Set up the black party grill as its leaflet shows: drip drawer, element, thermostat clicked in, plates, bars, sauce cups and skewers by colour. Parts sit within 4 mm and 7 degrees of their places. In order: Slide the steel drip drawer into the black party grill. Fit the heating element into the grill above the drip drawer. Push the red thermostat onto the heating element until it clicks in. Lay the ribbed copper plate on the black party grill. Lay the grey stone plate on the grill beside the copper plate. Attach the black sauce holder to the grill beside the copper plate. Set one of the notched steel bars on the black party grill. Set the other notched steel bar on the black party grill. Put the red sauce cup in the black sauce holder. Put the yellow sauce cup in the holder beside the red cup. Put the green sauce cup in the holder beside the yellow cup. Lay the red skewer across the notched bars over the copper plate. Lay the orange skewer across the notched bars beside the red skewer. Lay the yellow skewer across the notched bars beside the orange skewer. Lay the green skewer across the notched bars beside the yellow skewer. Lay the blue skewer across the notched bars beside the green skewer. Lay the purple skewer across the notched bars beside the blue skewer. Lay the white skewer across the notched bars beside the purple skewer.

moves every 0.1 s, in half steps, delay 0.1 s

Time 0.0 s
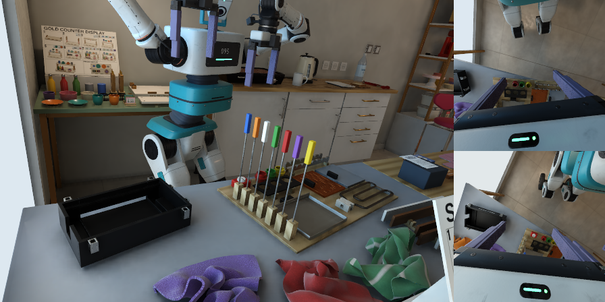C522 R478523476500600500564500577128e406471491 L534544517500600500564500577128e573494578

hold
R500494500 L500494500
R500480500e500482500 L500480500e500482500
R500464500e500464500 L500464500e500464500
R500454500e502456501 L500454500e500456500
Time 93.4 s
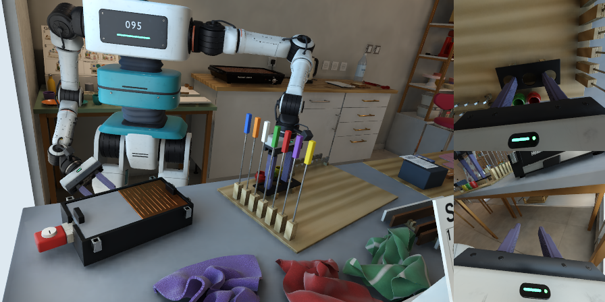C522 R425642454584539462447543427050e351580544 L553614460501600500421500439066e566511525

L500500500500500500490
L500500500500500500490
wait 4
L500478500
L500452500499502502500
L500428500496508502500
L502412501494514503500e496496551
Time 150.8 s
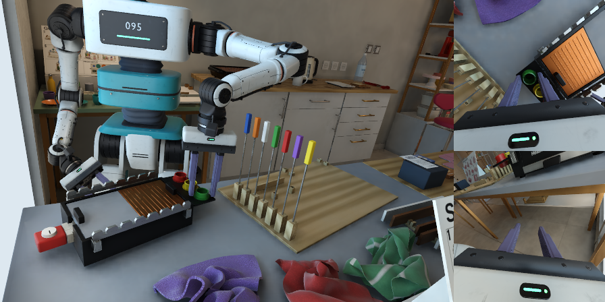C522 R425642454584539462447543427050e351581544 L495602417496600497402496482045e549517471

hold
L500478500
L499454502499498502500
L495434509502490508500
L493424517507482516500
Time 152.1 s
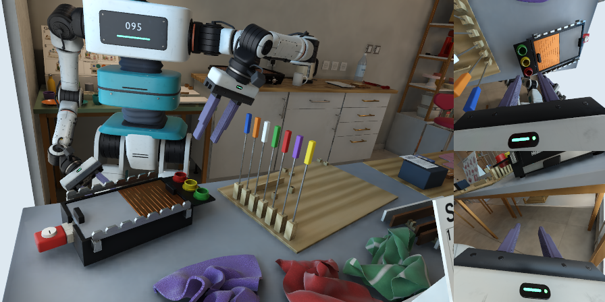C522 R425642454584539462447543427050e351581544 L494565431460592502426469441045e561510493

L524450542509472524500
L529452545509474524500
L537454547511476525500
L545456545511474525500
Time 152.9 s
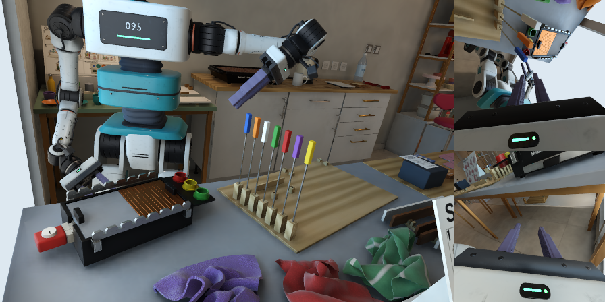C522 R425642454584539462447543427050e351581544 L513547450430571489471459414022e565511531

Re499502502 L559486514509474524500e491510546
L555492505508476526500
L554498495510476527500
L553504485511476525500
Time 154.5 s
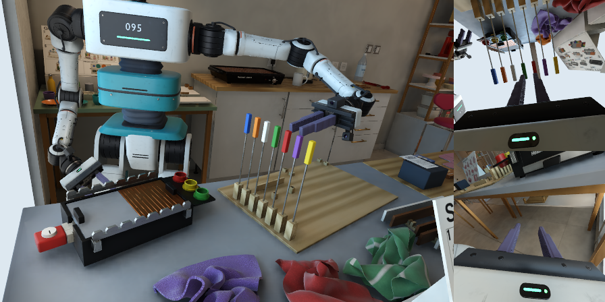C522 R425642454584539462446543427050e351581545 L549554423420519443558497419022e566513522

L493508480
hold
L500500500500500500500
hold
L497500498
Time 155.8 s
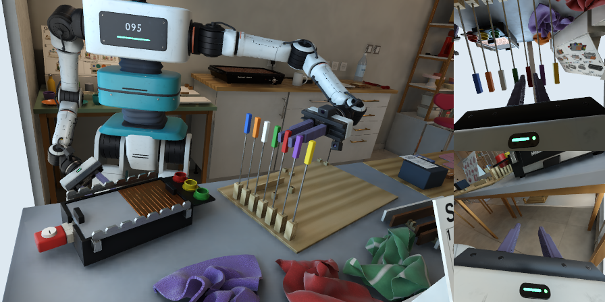C522 R425642454584539462447543427050e351581545 L540557412421518441560501420022e566514515

hold
L502500501500500500478
hold
hold
hold
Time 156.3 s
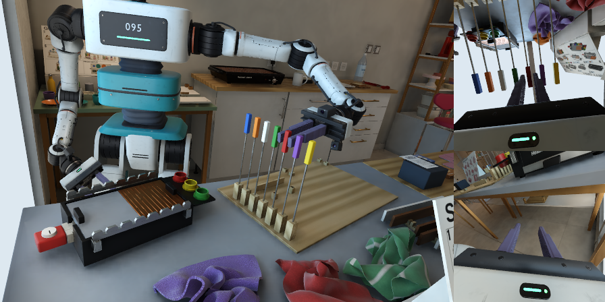C522 R425642454584539462447543427050e351581545 L540557412421518441560501420022e566514515

hold
hold
hold
hold
L500478500
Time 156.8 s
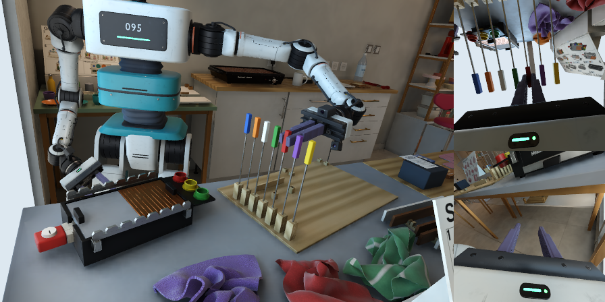C522 R425642454584539462447543427050e351581545 L540557412421518441560501420011e566514515

L500456500
L500442500
L498438499
L494440499498502499500
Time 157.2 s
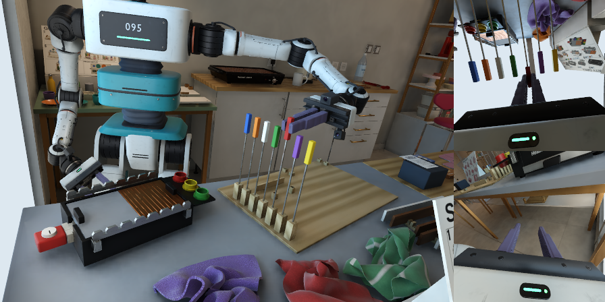C522 R425642454584539462447543427050e351581545 L540545412421518441560501420011e566513519

L485444498496504495500
L463456496495508485500
L441470493495514476500
L430484493494518471500
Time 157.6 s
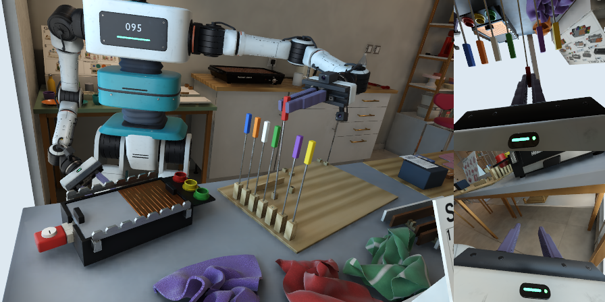C522 R425642454584539462447543427050e351581545 L534536412420523444556494418011e566512521

L425492493493518468500
L426498496493518468500
L427502498493518468500
L427506498495518469500
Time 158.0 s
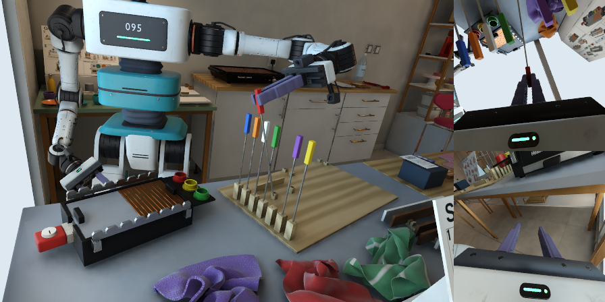C522 R425642454584539462447543427050e351581545 L516535410422543455539476411011e566511516

L427508501495518469500
L429514507495518469500
L431518510495518469500
L433524519496520467500
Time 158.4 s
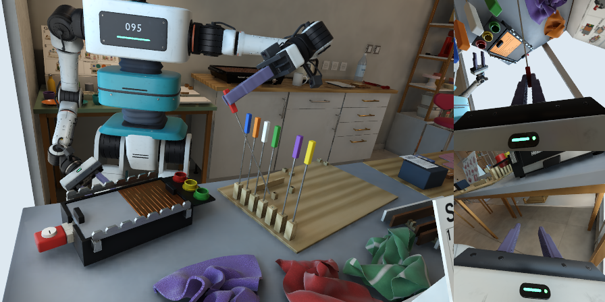C522 R425642454584539462447543427050e351581545 L502538411427557462521467408011e566511510

L435530527498520468500e493486468
L437538535497520470500e491484472
L441548542497522470500
L446554545499522469500
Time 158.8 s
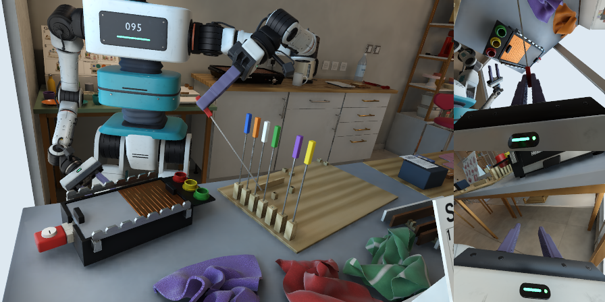C522 R425642454584539462447543427050e351582545 L486547419440575472495461408011e564508502

L449558547499522469500
L450560545499522469500
L453560540499520469500
L455558534499520469500
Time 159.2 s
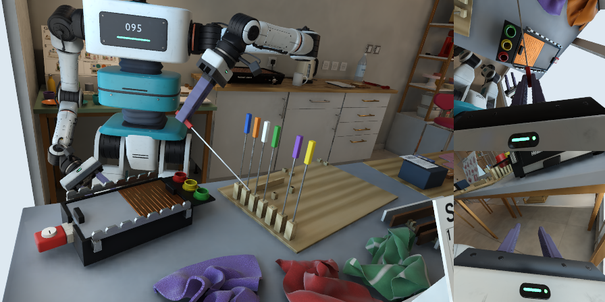C522 R425642454584539462446543427050e351582545 L475560428456587480471465411011e561506492

L455556529499522469500
L455554525499522469500
L455554522499520469500
L457552518498520471500
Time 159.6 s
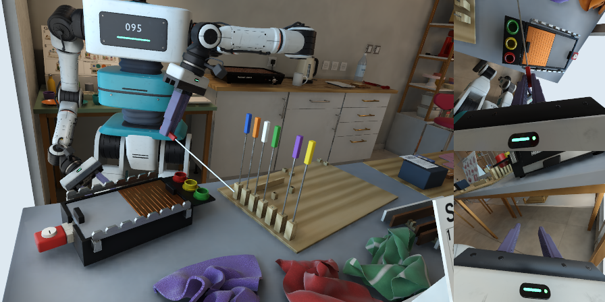C522 R425642454584539462446543427050e351582545 L465572434475596486450474418011e550504474

L458552517497520470500
L456552516498520468500e408488416
L455554513499522469500
L457558510498520471500
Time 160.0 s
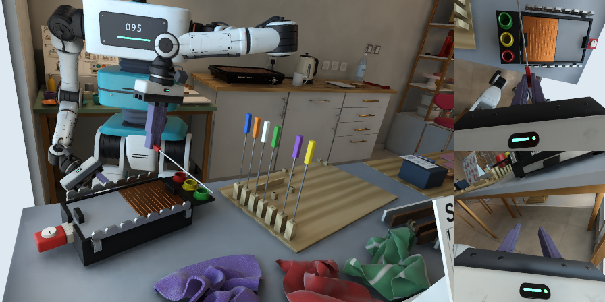C522 R425642454584539462446543427050e351581545 L455584437496599487432488427011e531503455

L462560510497518473500
L473552507497514482500
L484540504499508490500
L495522501
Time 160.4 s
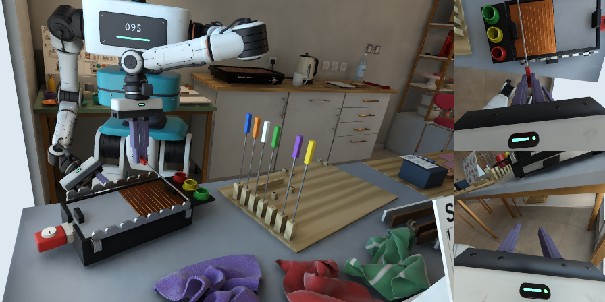C522 R425642454584539462446543427050e351582545 L449595439509598485424497435011e515506447

hold
hold
hold
L500502500
L500506500499502497500
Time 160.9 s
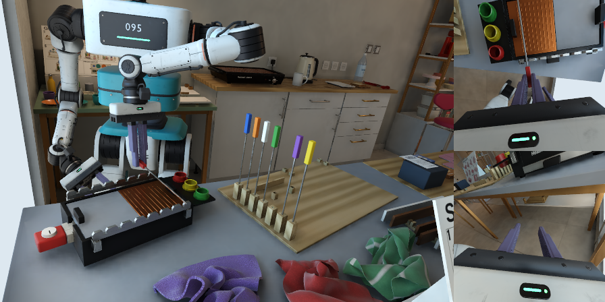C522 R425642454584539462447543427050e351582545 L449597439510598485424498435011e513508446

L500510500
L500512500
L503512499
L503510499
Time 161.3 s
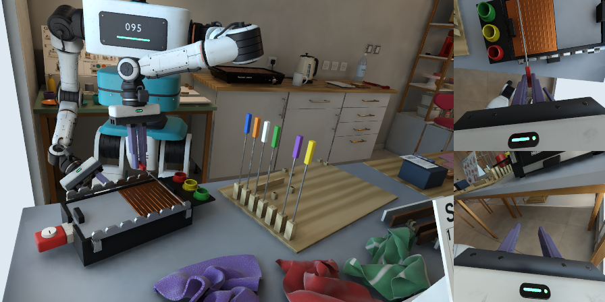C522 R425642454584539462447543427050e351582545 L449599439511598485423499436011e512509446

L500510500
L500510500
L500508500500500500510
L498504499500500500508
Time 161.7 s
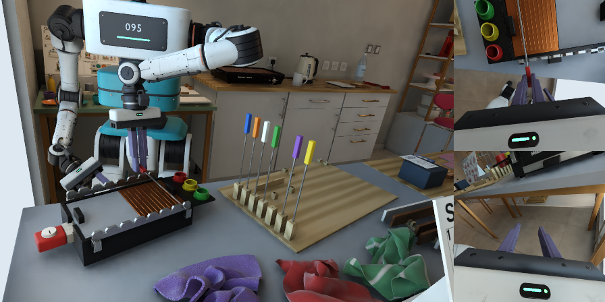C522 R425642454584539462447543427050e351582545 L449601439511598485424499436011e512510446

hold
hold
hold
hold
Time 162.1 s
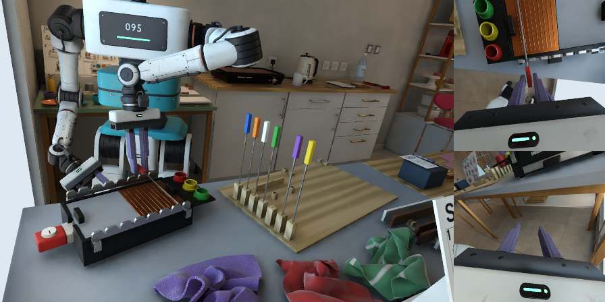C522 R425642454584539462447543427050e351582545 L449602439511598485424499435019e512510446

hold
hold
L502478501
L504456500501498503500e515468506
L518446492501492510500
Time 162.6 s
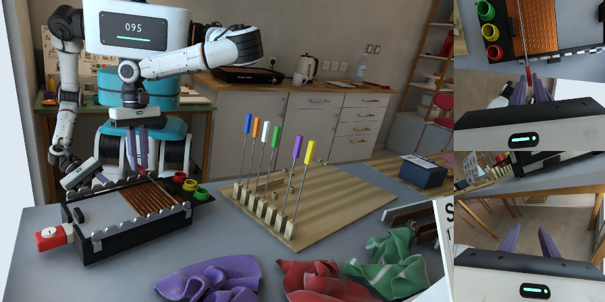C522 R425642454584539462447543427050e351582545 L449598439511598485424499435019e512509446

L534442485503488518500
L545444483504484525500
L552448479503482530500
L553452480505480531500
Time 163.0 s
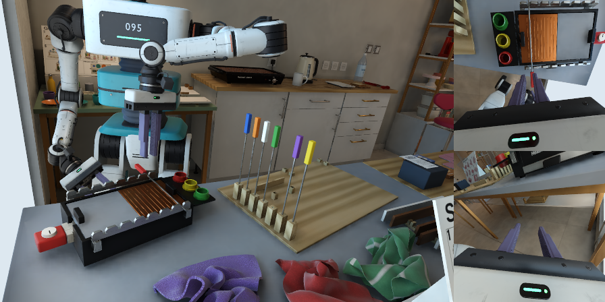C522 R425642454584539462447543427050e351581545 L457586436497599487432488428019e528503454

L554456479506480529500
L554458479504480528500
L556458480504480528500
L558458481505480531500
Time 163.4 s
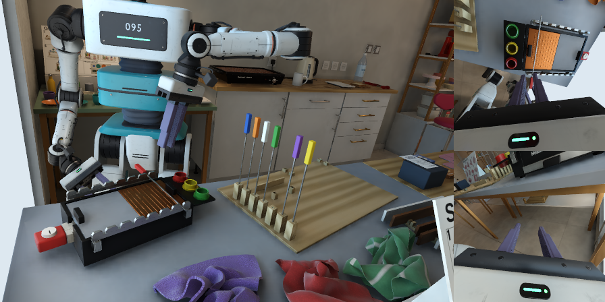C522 R425642454584539462447543427050e351581545 L471574431473596488450476417019e553506477

L558460481505482531503
L558460481504482528500
L557460482504480528500
L557462482506480529500
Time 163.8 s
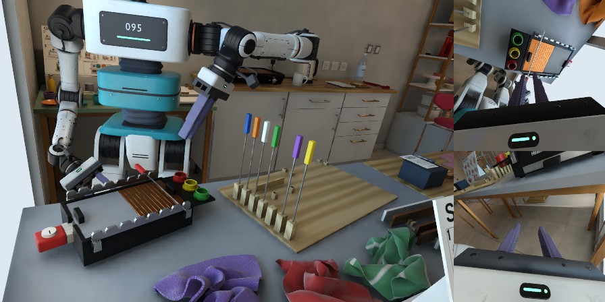C522 R425642454584539462447543427050e351581545 L482566427456589487467470411019e560508491

L559462484506480529500
L562462486504480528500
L564462487503480530500
L564462489503480530500
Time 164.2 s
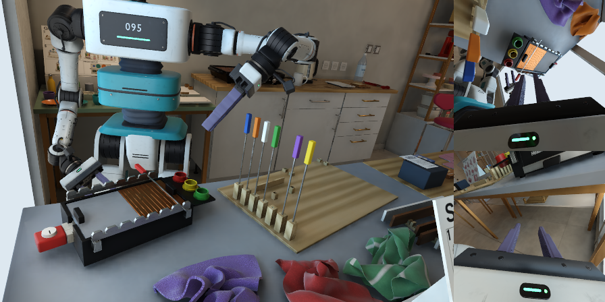C522 R425642454584539462447543427050e351581545 L495558423439577481488468406022e564510504

L568462491504480528500
L570464495504482528500
L573464499503482530500
L576466505505480531500
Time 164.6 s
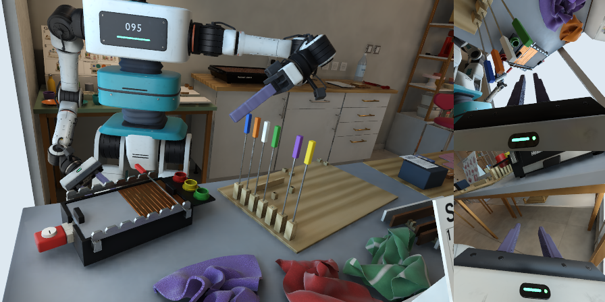C522 R425642454584539462447543427050e351581545 L513548422425560472512471405022e566511516

L578472514505480531500
L579478524503480530500
L577486531503480527500
Re502500501 L568498542503478527500e494510557
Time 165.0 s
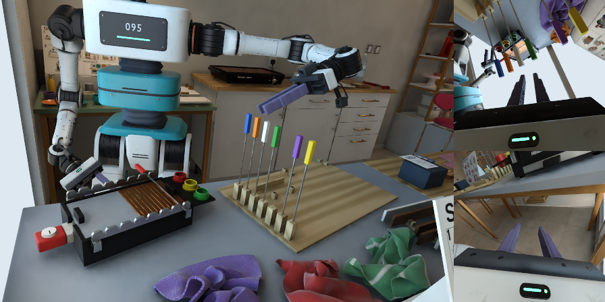C522 R425642454584539462447543427050e351581545 L531543427418543461533479408022e566512526

L556512551504478528500
L536524554503478530500
L515536549504480528500
L492542537505480526500
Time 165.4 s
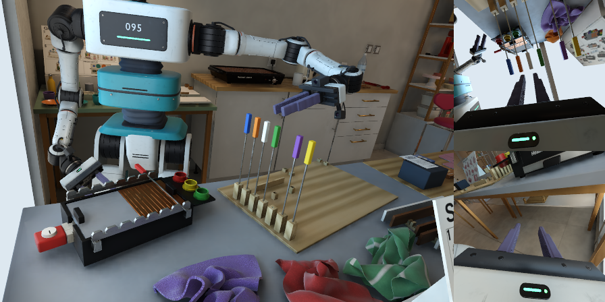C522 R425642454584539462447543427050e351581545 L539548438419526448552491415022e563513540

L476546525506482522500
L467536508504488514500
L469522493503494506500
L481510493
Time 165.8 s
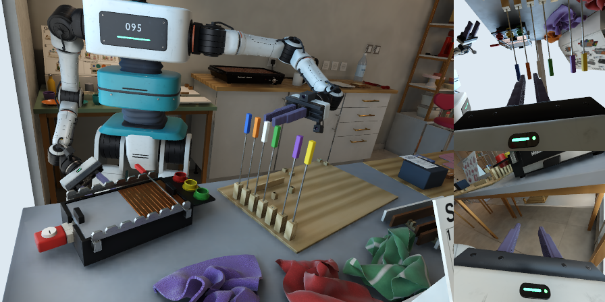C522 R425642454584539462447543427050e351581545 L533555440422517440561500421022e562514545

L492504498500500500500
hold
hold
L492500490
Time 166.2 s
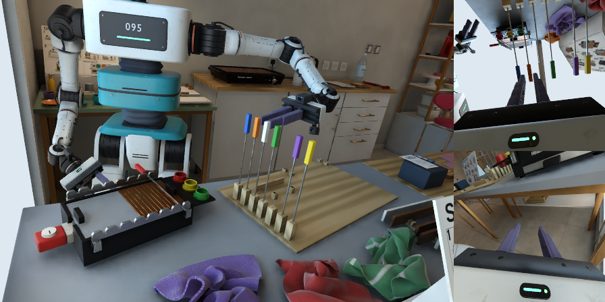C522 R425642454584539462447543427050e351581545 L532556440422517440561500421022e562514545

L481502482
L474504478e504508486
L474506480
L478504482
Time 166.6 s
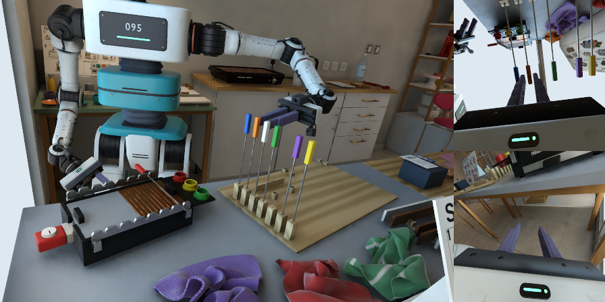C522 R425642454584539462446543427050e351581545 L527557436422517440561500420022e563515543

L482504487
L488502493
L497502498
hold
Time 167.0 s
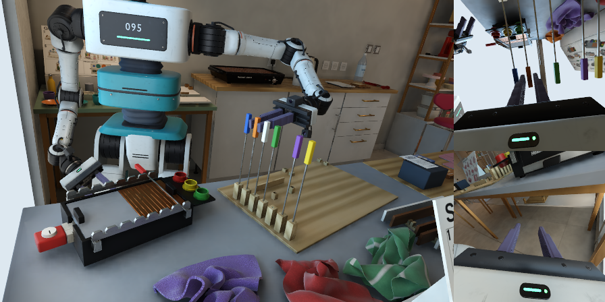C522 R425642454584539462447543427050e351581545 L524557434422517440561500421022e563514541

L502500501500500500478
hold
hold
hold
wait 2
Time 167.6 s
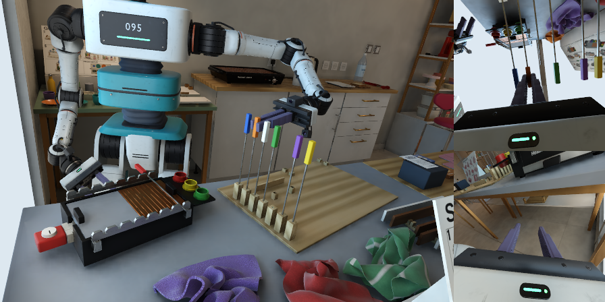C522 R425642454584539462447543427050e351581545 L524557434422517440561500420011e563514541

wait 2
L501478498
L501454498
L500444500
L497440501
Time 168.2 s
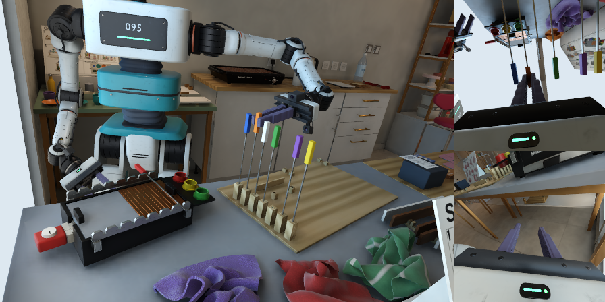C522 R425642454584539462447543427050e351581545 L525551434422518440561500421011e562513544

L494440499498502499500
L483444497499504495500e498502503
L462458494496510486500
L442472489496516479500
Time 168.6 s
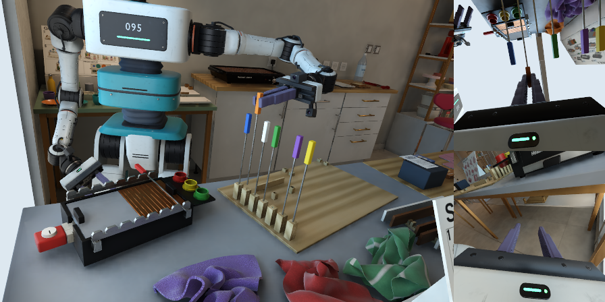C522 R425642454584539462447543427050e351581545 L522538433421520442559497419011e562513545

L429484486497520473500
L425492486497520470500
L424496487494520471500
L425500488494520471500
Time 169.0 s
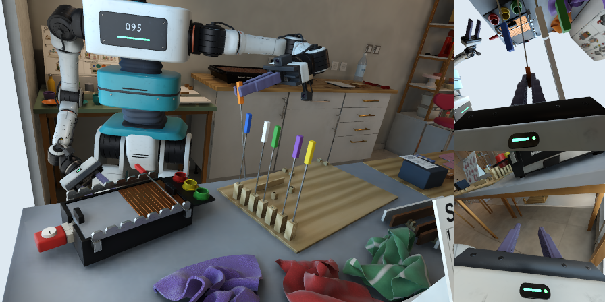C522 R425642454584539462446543427050e351581545 L508535431419534452546486412011e564511538

L427504489495522469500
L427508489497522470500
L429510491497520470500
L429512491495520469500
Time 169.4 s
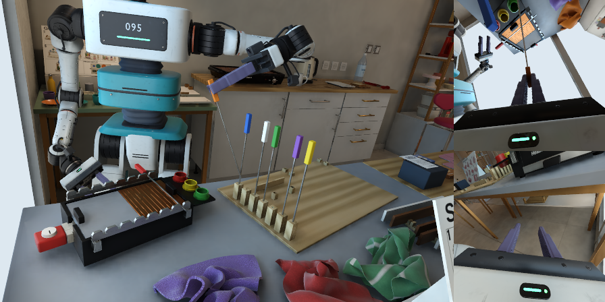C522 R425642454584539462446543427050e351581545 L492536428422551464526474407011e566511524

L431516492495520469500
L434522494497520470500
L437528497497520470500e479486411
L437532500495520469500e472484409
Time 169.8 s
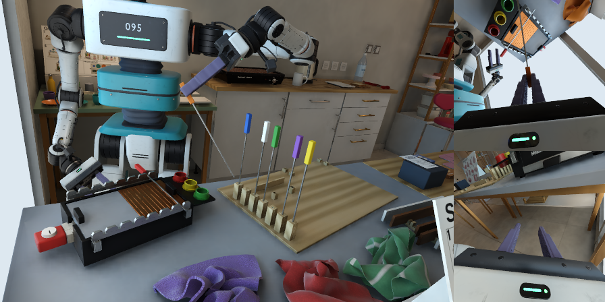C522 R425642454584539462446543427050e351581545 L476540427432568474504468405011e564511504

L440540504495520469500e468486413
L445550507497520470500e463488418
L452560511497522470500e458490422
L456566516497522470500e455492427
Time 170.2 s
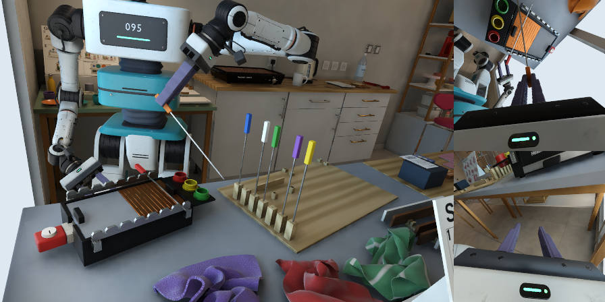C522 R425642454584539462446543427050e351581545 L463549427446582481481467408011e558507485

L462572517497520470500e452492432
L468572518497520470500e448500434
L471570518497520470500e443500436
L475566515498520468500
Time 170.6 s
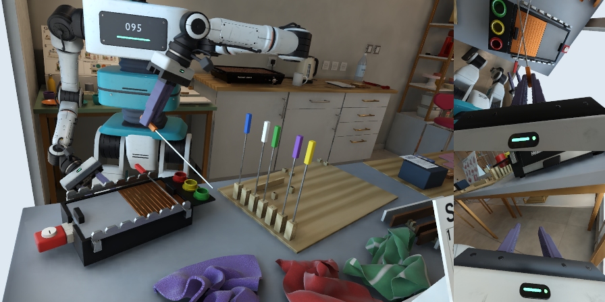C522 R425642454584539462446543427050e351581545 L454565430464592487459472413011e547506469

L476558509498520468500
L477554507497520470500
L480554507497520470500
L481554505495520469500
